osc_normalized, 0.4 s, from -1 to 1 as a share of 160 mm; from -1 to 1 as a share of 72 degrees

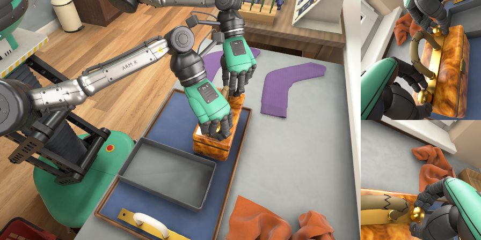R 636 -14 845, 1 1 -100, 83 -55 0, 26, tips 15 27 124, 24 68 126, 6 68 125, -10 40 65, -21 39 58. L 652 138 846, 0 0 -100, -53 85 0, 25, tips 15 -27 124, 24 -66 125, 6 -67 125, -9 -40 65, -21 -39 58. Camera 662 -340 1270, -20 60 -78, 96 29 -3

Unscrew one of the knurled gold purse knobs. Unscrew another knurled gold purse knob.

[0.001, -0.002, 0.004, 0.003, 0.006, -0.018, 0.94, 0.011, 0.100, -0.037, -0.007, -0.044, -0.016, -0.001, -0.045, -0.018, 0.000, 0.000, -0.016, 0.002, -0.003, -0.009, 0.000, 0.001, 0.000, -0.003, -0.002, -0.013, 0.91, 0.007, -0.078, -0.023, -0.001, 0.035, -0.012, -0.001, 0.037, -0.015, 0.000, 0.000, -0.013, 0.000, 0.000, -0.007]
